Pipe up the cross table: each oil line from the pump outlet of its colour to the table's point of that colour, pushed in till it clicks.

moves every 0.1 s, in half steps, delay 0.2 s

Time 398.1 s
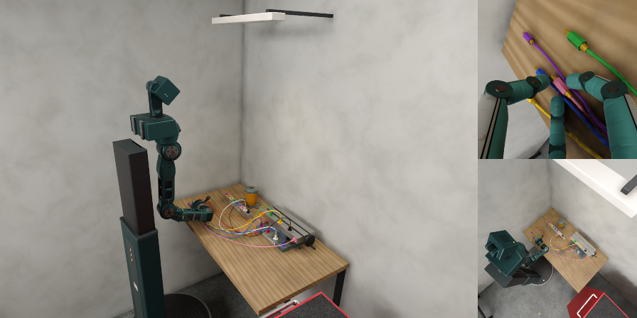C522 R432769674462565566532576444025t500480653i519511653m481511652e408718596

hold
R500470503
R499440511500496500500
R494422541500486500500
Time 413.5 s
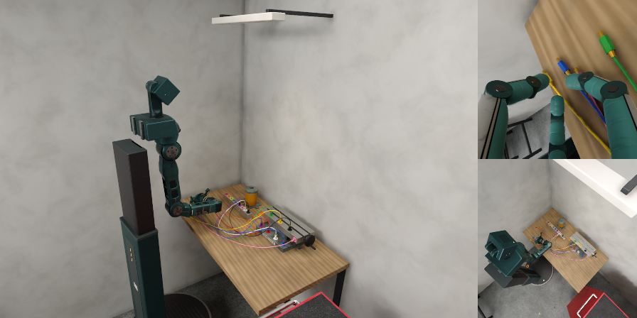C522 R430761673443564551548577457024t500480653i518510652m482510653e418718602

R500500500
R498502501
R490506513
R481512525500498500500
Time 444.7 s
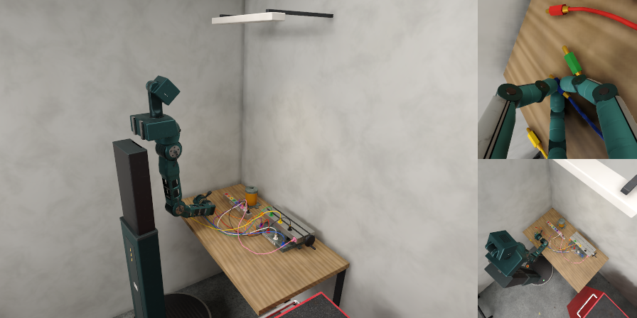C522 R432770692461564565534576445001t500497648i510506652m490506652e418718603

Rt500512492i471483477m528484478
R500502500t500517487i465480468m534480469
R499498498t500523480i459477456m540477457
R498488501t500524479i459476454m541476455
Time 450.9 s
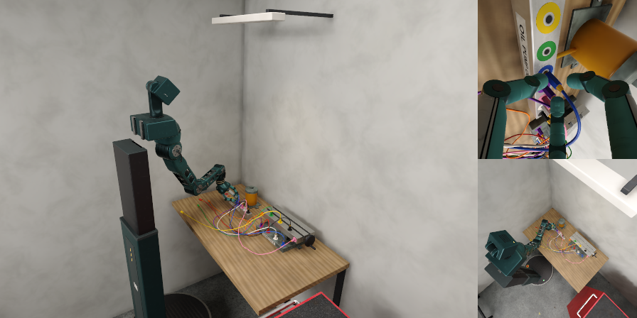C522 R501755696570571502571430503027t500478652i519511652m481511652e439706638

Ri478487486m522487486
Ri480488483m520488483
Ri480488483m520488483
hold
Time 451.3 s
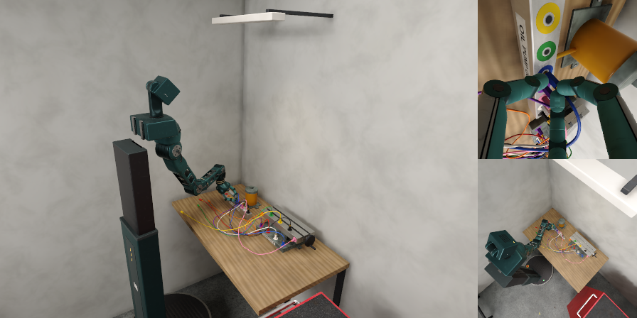C522 R501755696570571502571430503009t500478653i507504648m493504648e439706638

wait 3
R500506500
R500512500
R499518498
R499522498
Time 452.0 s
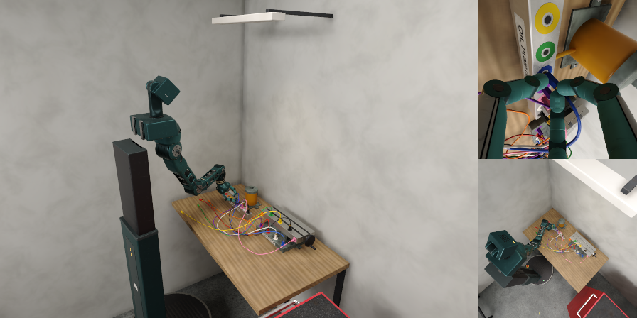C522 R501755696571571502571429502009t500478653i507504648m493504648e439706639

R499528498
R499530498
R499524498
hold
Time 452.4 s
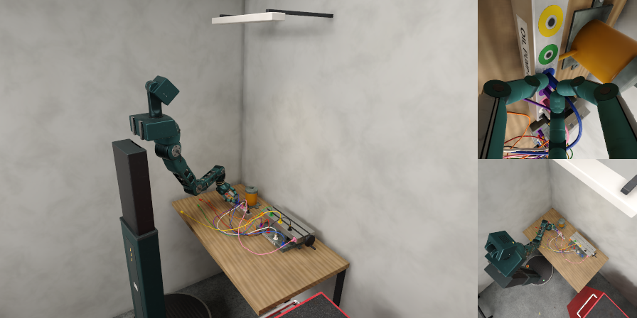C522 R501757696571570502570429502009t500478653i507504647m492504647e439706638

hold
R499510498t500502500i512507506m488507506
R499496498i514508507m486508507
R503494500i516509507m484509507
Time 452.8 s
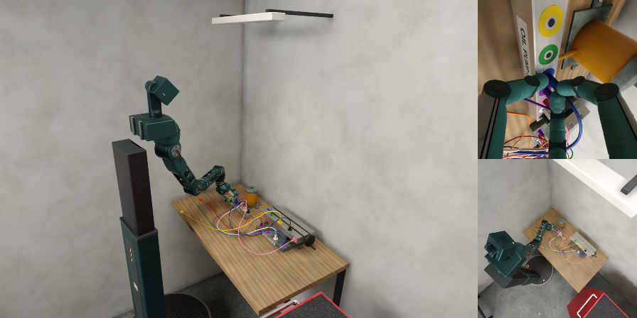C522 R501757695571570503570429502009t500479653i508505648m492505647e438706638

Ri507504503m494504503
Ri499500500m501499500
R495494497i496498499m504498499
R479474499
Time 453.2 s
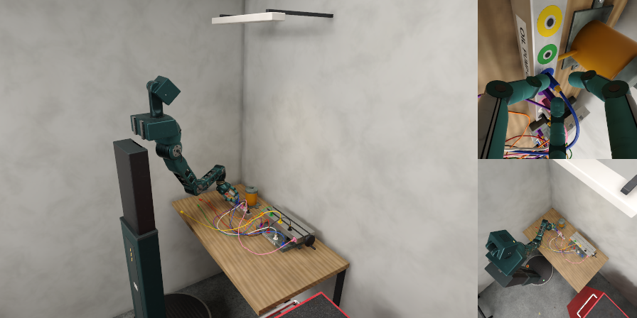C522 R501756696570571502571430503028t500480653i521512654m480512654e439706638

R463452501502502503500i498499499m502499499
R444446503509506511500
R433454502516512523500
R437476501520516532500
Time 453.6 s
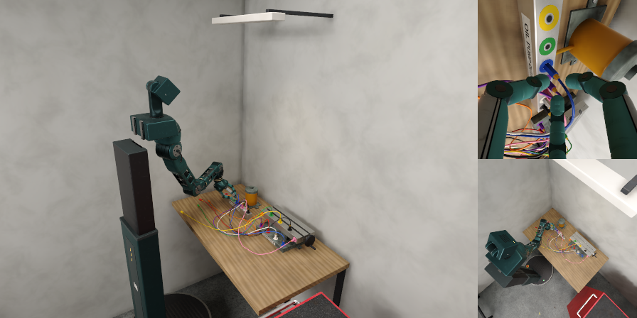C522 R493748696568574503574432499023t500480653i517510653m483510653e436707637

R452498500522518538500
R459510499524518540500
R461510495522518541500
R459508494522518544500
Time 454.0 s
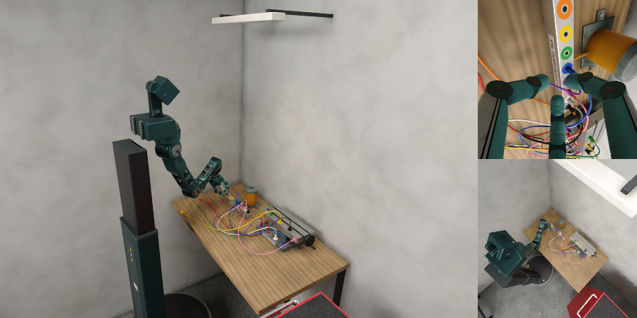C522 R481746696547588509587455480023t500480653i517510653m483510653e436709634

R460506491520518545500
R461506490519518544500
R462506487519516544500
R462504487520516545500
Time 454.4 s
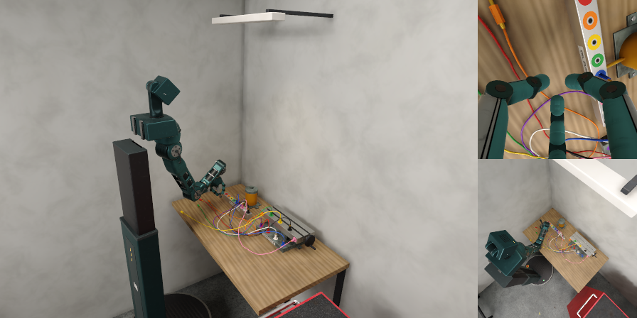C522 R472748694519597518592489464023t500480653i517510653m483510653e438711628

R462504487520516545500
R462504487519516544500
R459506486517516545500
R459506486517516545500
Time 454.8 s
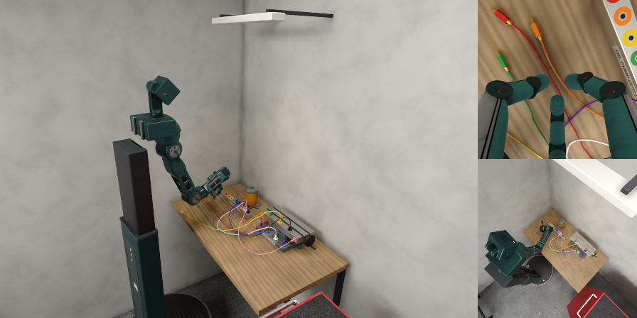C522 R463749692490594531585524454023t500480653i517510653m483510653e437713621

R459508489519516544500
R457512488519516544500
R456516489517516545500
R451530493516516543500
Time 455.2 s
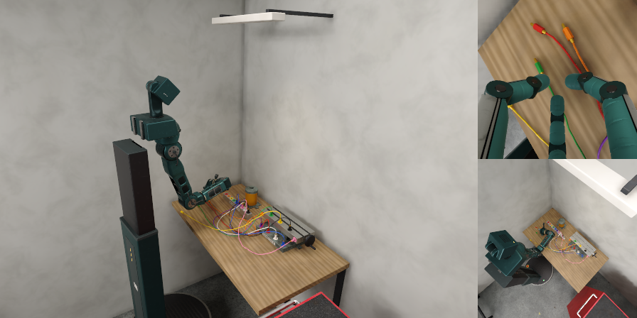C522 R453750689465582546566556450023t500480653i517510653m483510653e433716614

R449544499515516539500
R461548508510510525500
R477544513505504509500
R490528510
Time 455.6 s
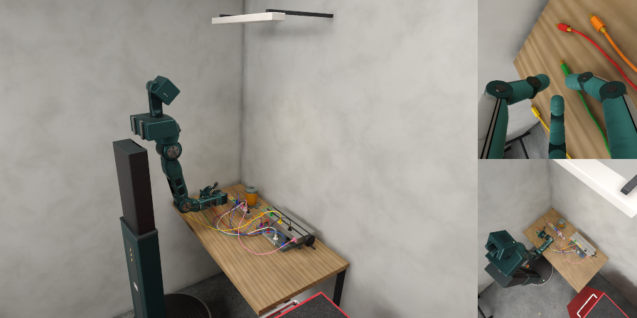C522 R443758689450565558543576451023t500480653i517510653m483510653e428717609

hold
hold
hold
hold
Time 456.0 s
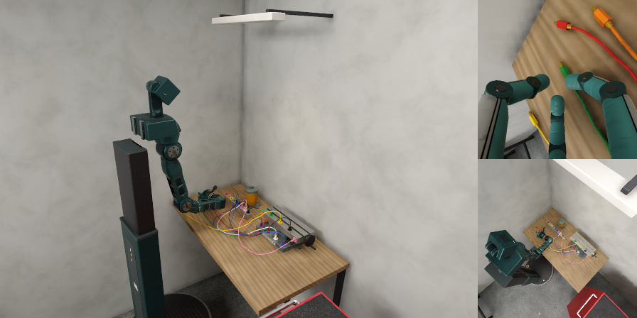C522 R441761691451565558542576451023t500480653i517510653m483510653e428717610

hold
R491510515500508500500
R483522526500514500500
R478534527500516500500
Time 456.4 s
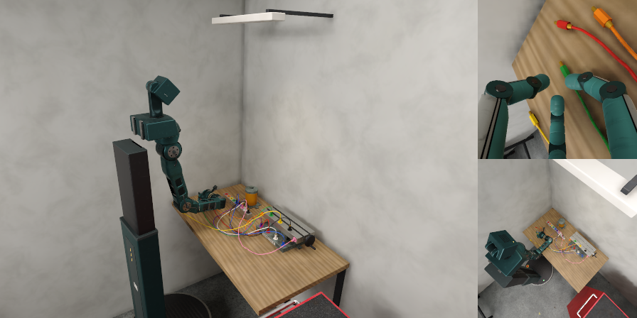C522 R441762692452565559541576450023t500480653i517510653m483510653e427717610

R483536521500516500500
R491530512
R498518504500504500500
R501510502
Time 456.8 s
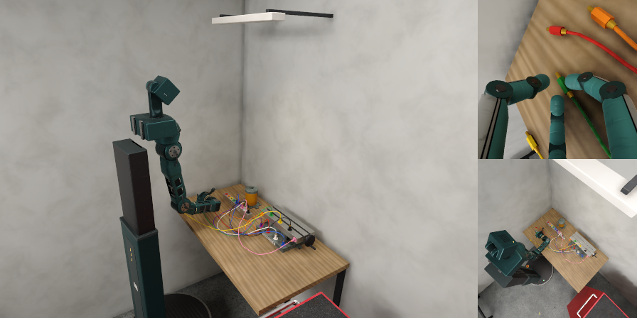C522 R437769696458565563536576446023t500480653i517510653m483510653e425717609

R500504500500504500500
R499504498500516500500
R497504500500526500500
R497502500500520500500
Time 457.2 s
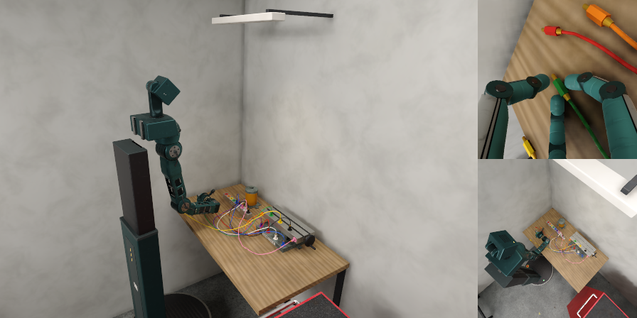C522 R438770697461565566533576445022t500480653i516509652m484509652e423718608

Rm498501501
hold
Ri502501501
Rt500503500i499499501m501499501
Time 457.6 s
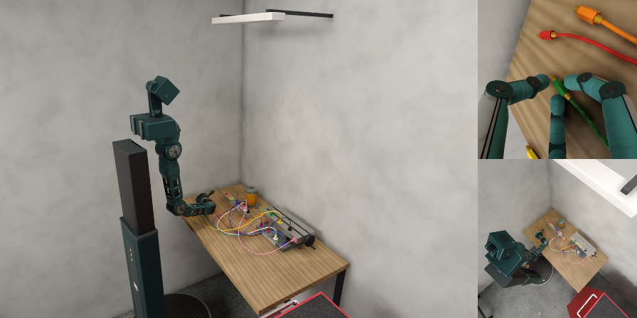C522 R438770697467564569528576442021t500480653i516509652m484509652e420718604

R499506498t500505500i496498500m503498500
R499508498t500505500m504498500
R500508500t500505500i496497500m504498500
Ri501500500m499500500
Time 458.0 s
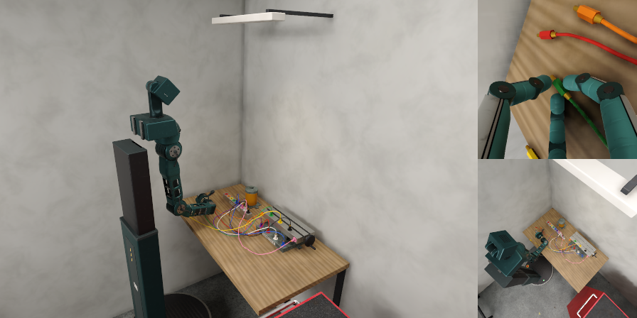C522 R438770696467564569528577442014t500485653i513508652m487508652e420718604

Rt500509495i488493493m511494493
Rt500521486i473484479m527485479
Rt500530476i461478462m538478462
R500502500t500525479i460477457m540477458
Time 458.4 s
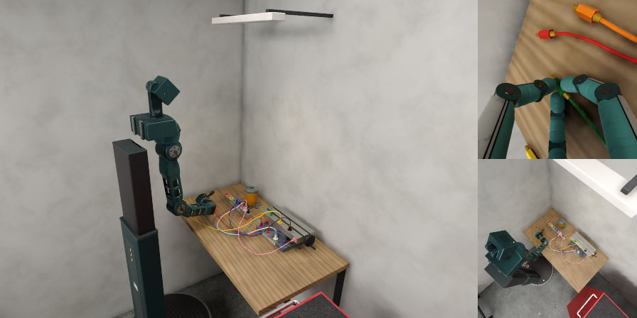C522 R438770697467564569528577442002t500496647i510506651m489506650e420718604

Rt500521482i461478458
Ri461478459m539478460
hold
hold
R500498500t500519483
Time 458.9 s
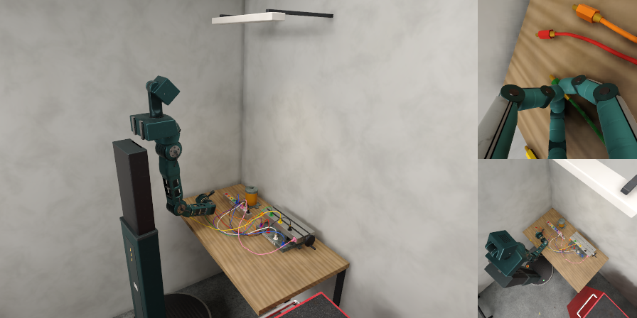C522 R438770697467564569528577442000t500501644i509505650m490506650e420718604

R500488500
R501462502m539478459
R505440503498498497500t500519484
R520434510489492483500
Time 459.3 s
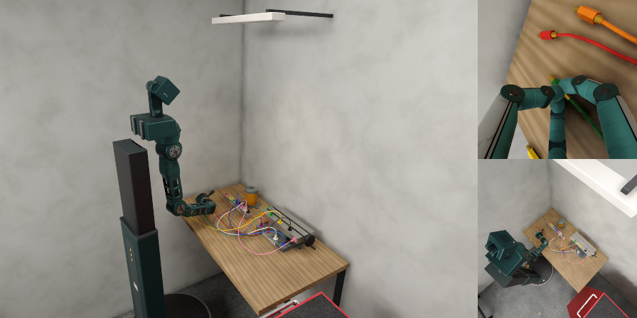C522 R438767697467565569528576442000t500501644i509505650m490506650e419718603

R537442514481484472500
R549458517476482466500
R555472518473480463500
R552480515472480464500
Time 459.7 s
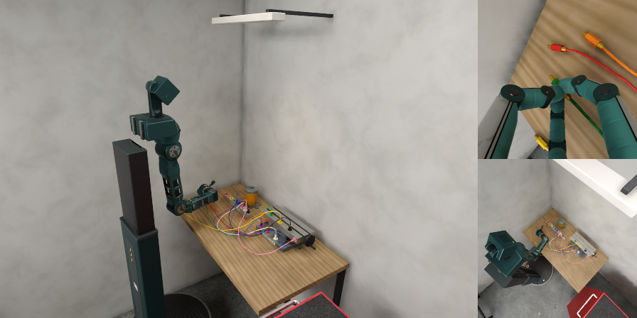C522 R445755699474577558546562437000t500501644i509505650m490506650e422718607

R551482513472482464500
R550484512472482464500
R548484513472482464500
R548486513472482464500
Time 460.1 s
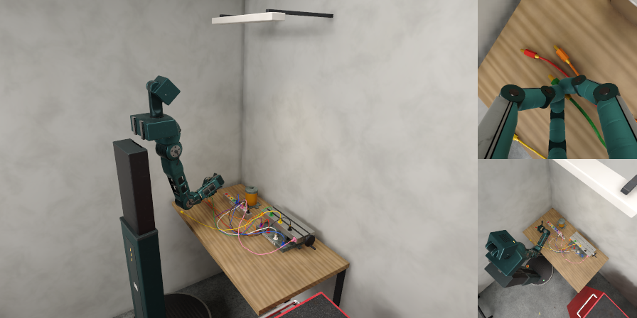C522 R456752701491592537569533435000t500501644i509505650m490506650e431715619

R547488511472482464500
R547488511470484465500
R546486510470484465500
R545486508472482464500
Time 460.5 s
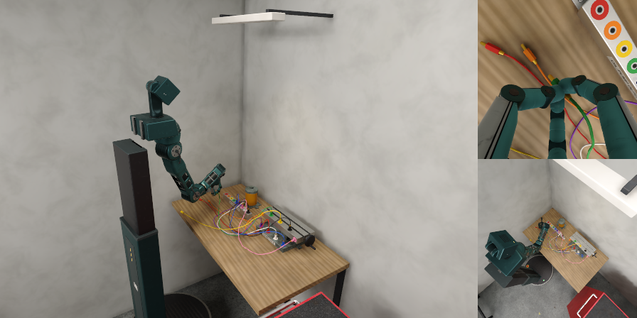C522 R467750703513598517581500441000t500501644i509505650m490506650e437710631

R546488507472482464500
R546488507470484465500
R546490507470484465500
R546494504470484465500
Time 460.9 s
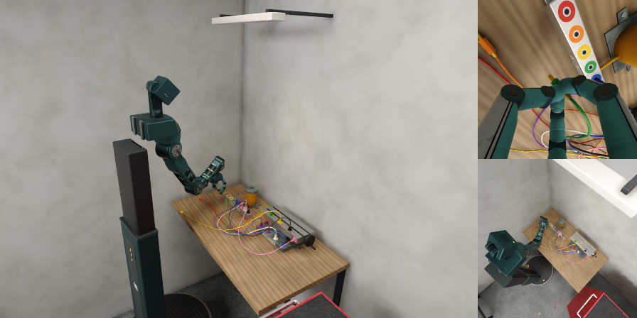C522 R478747705537593500583467455000t500501644i509505650m490506650e439704642

R547500501472482464500
R550516499472484464500
R552534498475486468500
R540544496482490481500
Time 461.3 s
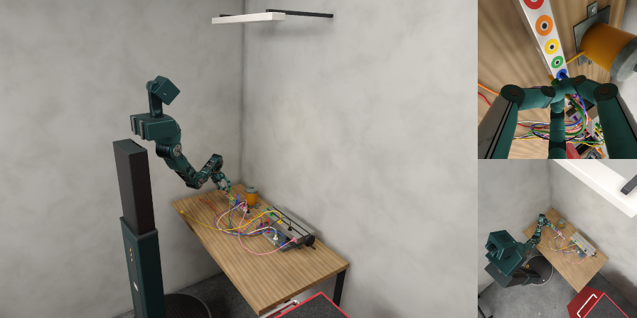C522 R489747705561578487575438476000t500501644i509505650m490506650e439699649

R526544495
R512528496
hold
hold
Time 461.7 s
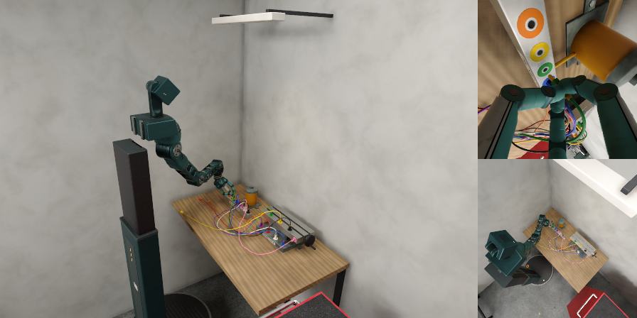C522 R495755704568572484570430484000t500501644i509505650m490506650e440697651

hold
R500506500499500496500
R500510500498498491500
R498510501498498494500
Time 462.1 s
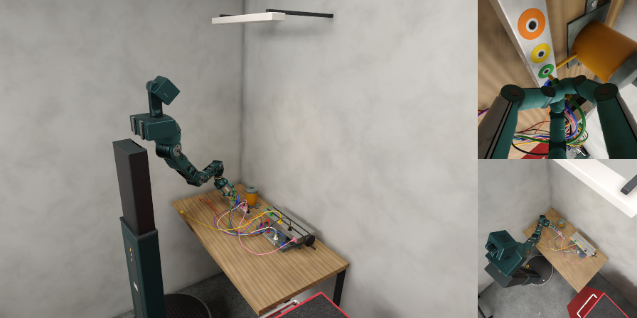C522 R495755704568571484569430484000t500501644i509505650m490506650e440697651

R498508501
R500508500
R502508499
R502508499
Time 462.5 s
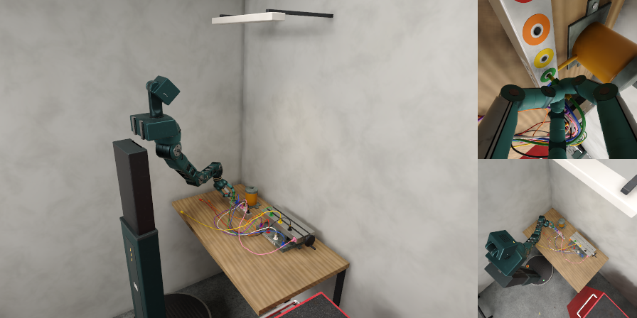C522 R495757704571569484567428485000t500501644i509505650m490506650e439698651

R500510500
R500516500
R500518500
R500514500
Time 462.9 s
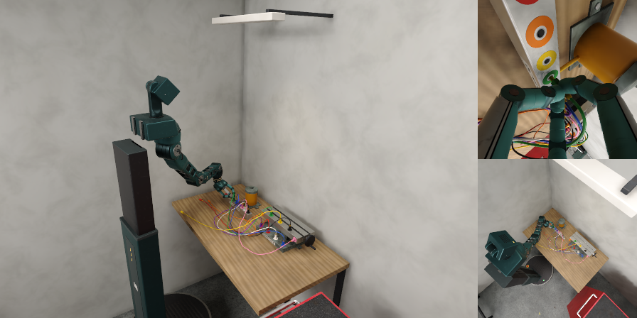C522 R495759704571569484567427485000t500501644i509505650m490506650e439697651

hold
hold
R500508500t500516487i464479464m536479464
R500502500t500502498i479488484m521488484
Rt500484507i500500499m500500499
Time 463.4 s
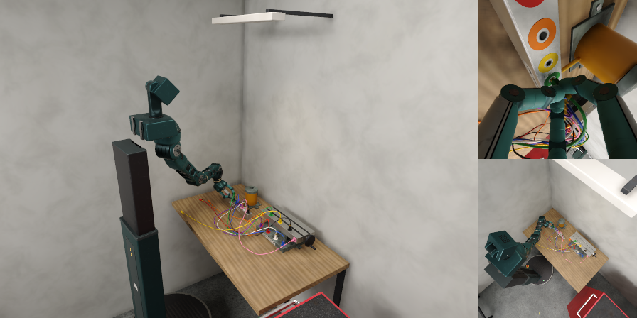C522 R495759704571568484567427485000t500501644i509505650m490506650e439697652

Rt500478509i509505503m491505503
Rt500481507i511506503m490506503
R502498499i511506503m490506503
R502492499t500493502i504502501m496502501
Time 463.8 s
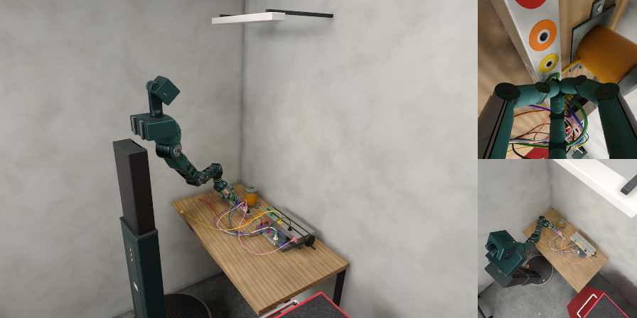C522 R495759704571569484567428485014t500485651i513508651m486508651e439697651

R502488499t500493502
R503486500500502500500t500495502m501499500
R503486500t500498501i499499500
R503490500t500501500
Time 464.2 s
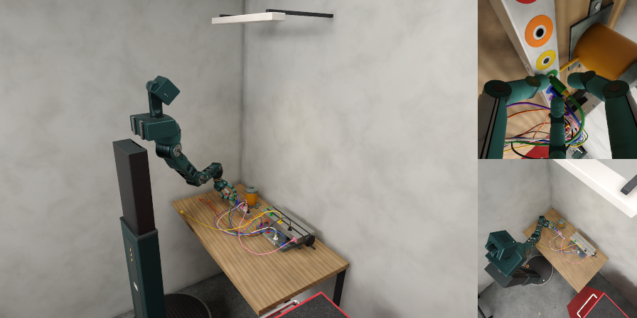C522 R496757704570569484568428485029t500478652i520511653m480511653e439698651

R502496499
hold
hold
Rt500501500i492495500m508495500
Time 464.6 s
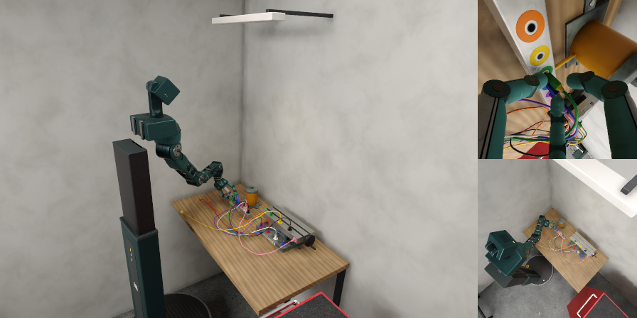C522 R496756704570569483567428484027t500478653i519511653m481511653e439697651

Ri478487487m522487487
Ri478487486m522487486
Ri479488484m521488484
Ri480488483m520488483
hold
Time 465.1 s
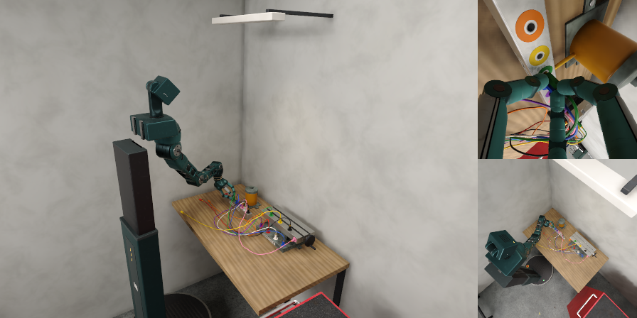C522 R496756704570569483567428484009t500479653i507504648m492504648e439697651

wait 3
R500506500
R500512500
R499516498
R499522498
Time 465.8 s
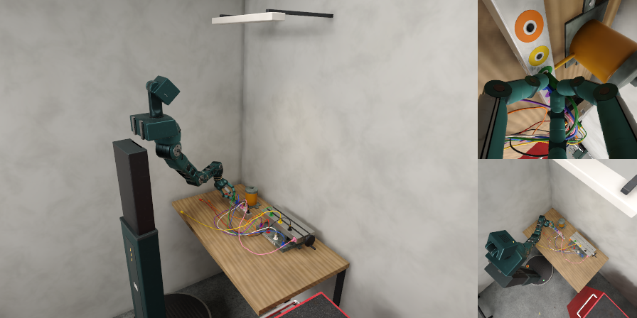C522 R496756704571569483567427484009t500479653i507504648m492504648e439697651

R502528499
R502530499
R502524499
hold
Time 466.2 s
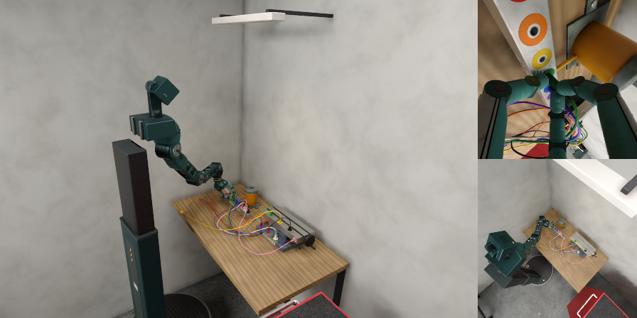C522 R496757704571568483566427484009t500479653i507504648m492505648e439697652

hold
R502510499t500502500i512507506m489506506
R502498499i514508506m487508506
R502494499i516509507m485509507
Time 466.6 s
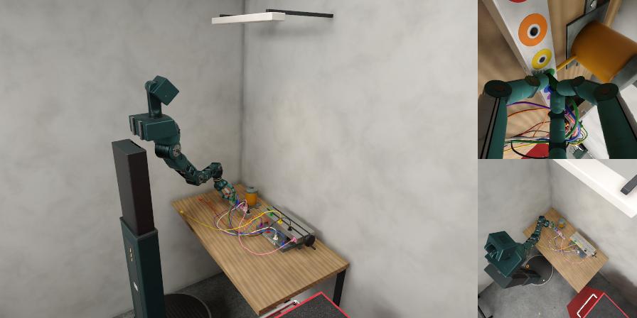C522 R496757704571568484566427484009t500479653i508504648m492505648e439697652

Ri507504503m493504503
Ri499500500m501500500
R496494498i496498498
R482476504m503498498
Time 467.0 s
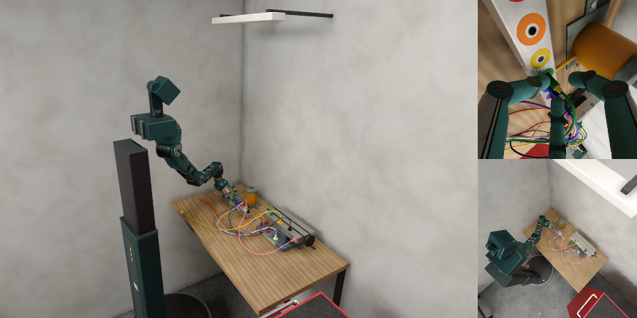C522 R496756704570569483567428484028t500480653i521512654m480512654e439698651

R463456508501500502500m502499499
R441446506506504511500
R425448495513508523500
R430470481520510532500
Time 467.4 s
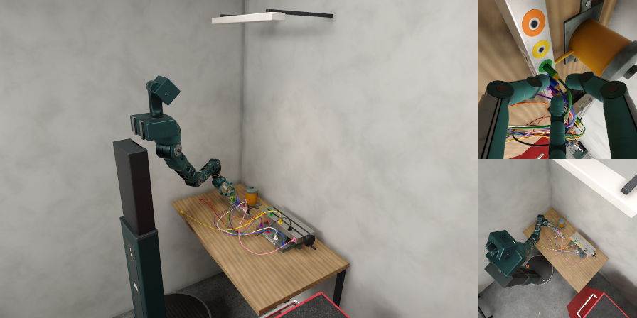C522 R489749705568572484569430482023t500480653i518510652m483510652e436700650

R438494470522510538500
R446508463522510541500
R448512462523510543500
R449514461523510543500
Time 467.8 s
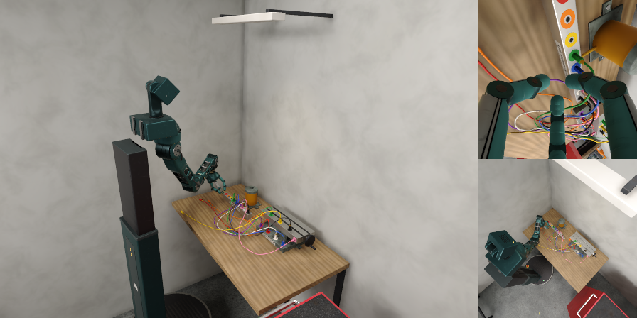C522 R474746700546589493583454468023t500480653i518510652m483510652e435705641

R447514458523510543500
R447512455523510543500
R449512454523510543500
R447510452523510543500
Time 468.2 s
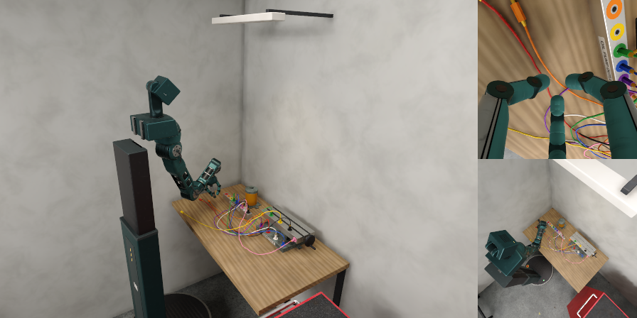C522 R462749691516598507589488457023t500480653i518510652m483510652e434712628

R445508452523512543500
R443506453523512543500
R442506452520512542500
R439506451520510542500
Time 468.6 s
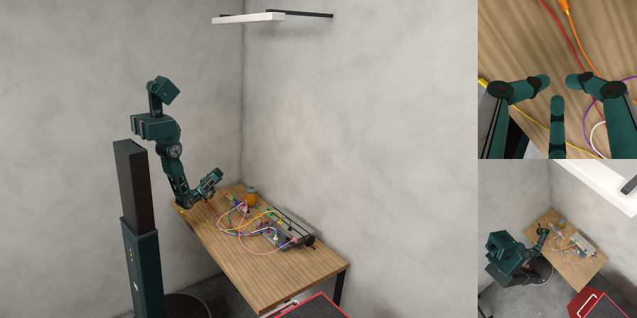C522 R449750682487596524584524451023t500480653i518510652m483510652e428717613

R437506452522512541500
R436508454523512543500
R433512456520512542500
R428526463519512541500
